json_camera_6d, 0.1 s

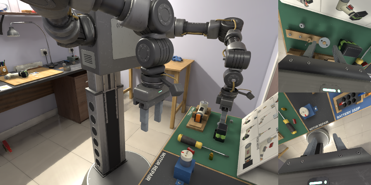R 37 89 509, -1 92 39, -65 29 -70, 54. L 402 126 812, 0 92 39, -51 33 -79, 54. Base. Camera 1291, 1 -92 -39
{"right": {"position": [0.037, 0.089, 0.509], "rotation": [0.760, 0.262, -0.595, -0.650, 0.292, -0.701], "gripper": 0.054}, "left": {"position": [0.402, 0.126, 0.812], "rotation": [0.860, 0.202, -0.469, -0.510, 0.335, -0.792], "gripper": 0.054}, "base": [0.000, 0.000, 0.000]}

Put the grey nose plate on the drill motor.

{"right": {"position": [0.037, 0.089, 0.509], "rotation": [0.760, 0.263, -0.595, -0.650, 0.292, -0.702], "gripper": 0.054}, "left": {"position": [0.402, 0.141, 0.820], "rotation": [0.860, 0.202, -0.469, -0.510, 0.335, -0.792], "gripper": 0.054}, "base": [0.000, 0.000, 0.000]}
